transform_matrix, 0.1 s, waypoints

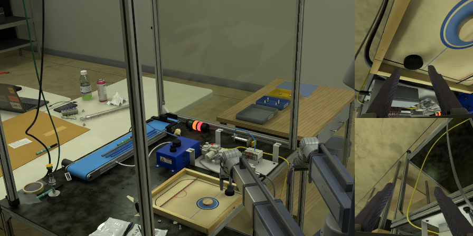R 364 -574 24, 27 -34 -90, 79 61 0, 80. L 570 -357 37, 30 -44 -85, 82 57 0, 54. Camera -259 1033 1032, 57 -73 -39, -80 -60 -5
right matrix: -0.552 0.790 0.268 0.364 0.712 0.613 -0.341 -0.574 -0.434 0.003 -0.901 0.024; gripper: 0.080
left matrix: -0.481 0.823 0.302 0.570 0.697 0.567 -0.438 -0.357 -0.532 0.000 -0.847 0.037; gripper: 0.054

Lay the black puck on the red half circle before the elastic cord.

right matrix: -0.556 0.786 0.270 0.364 0.708 0.618 -0.341 -0.574 -0.435 0.001 -0.900 0.024
left matrix: -0.511 0.823 0.248 0.571 0.738 0.568 -0.365 -0.359 -0.442 -0.003 -0.897 0.025
